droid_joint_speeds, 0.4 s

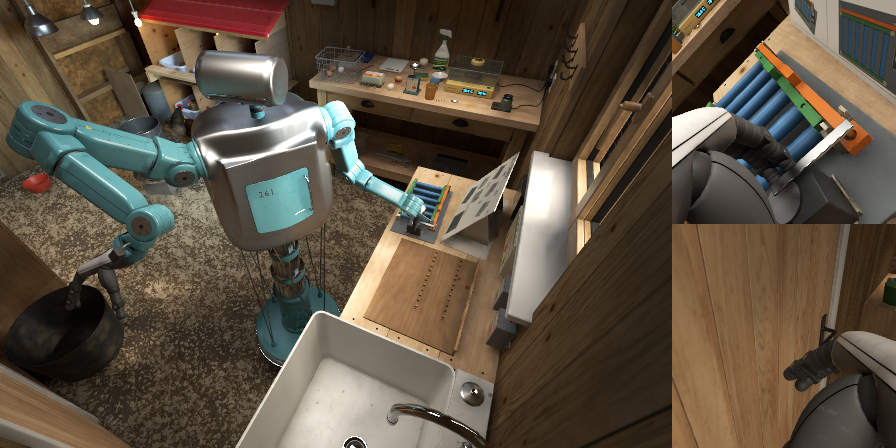R joints -10 135 7 130 -97 94 11, 352 -489 507, 50 -41 -76, -63 -78 0, 96, tips 15 -12 123, 21 106 124, 4 106 125. L joints -19 15 29 97 -14 -93 102, 143 555 54, -1 0 -100, 60 -80 -1, 46, tips 15 -15 124, 25 -76 125, 7 -76 125. Torso joints 476. Base. Camera 919 -200 1139, -62 30 -72, 46 89 -2

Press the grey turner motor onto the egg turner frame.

[0.00, 0.00, 0.00, 0.00, 0.00, 0.00, 0.00, 0.00, 0.000, 0.000, 0.000, 0.000, 0.000, 0.000, 0.000, 0.000, 0.000, 0.00, 0.00, 0.00, 0.00, 0.00, 0.00, 0.00, 0.40, 0.000, 0.003, 0.002, -0.003, -0.010, 0.000, 0.000, -0.010, 0.003, 0.000, 0.000, 0.000, 0.000]
